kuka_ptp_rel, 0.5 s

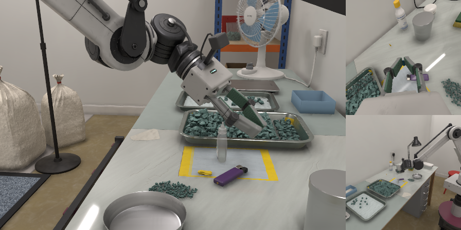R joints 32 37 132 -51 71 -93, 571 -558 855, -12 -79 -60, -95 27 -16, 7. Torso joints 145. Base. Camera -17 -646 1074, 87 37 -32, 39 -92 -1

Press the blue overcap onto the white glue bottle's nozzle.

PTP_REL {A1 -4.39, A2 1.82, A3 9.91, A4 -18.73, A5 -7.21, A6 3.76}
GRIP(0.2)
